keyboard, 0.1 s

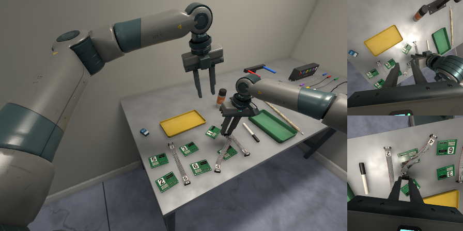R 251 550 497, -10 100 -1, -99 -10 -10, 24. L 128 334 513, 24 97 2, 97 -24 10, 40. Camera 1458, 0 67 75, 100 0 0

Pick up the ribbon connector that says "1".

R> r24 s1 k2 e3 x24
